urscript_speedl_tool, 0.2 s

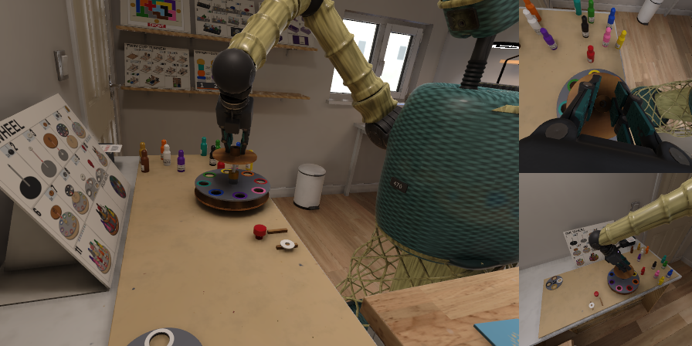R -41 225 756, 3 81 58, 100 1 -7, 27. Camera 1282, 4 38 93, 100 -9 0

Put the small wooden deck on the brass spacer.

speedl(in_tool([-0.035, -0.001, 0.050, 0.00, 0.00, 0.00]), a=5)
rq_move(216)
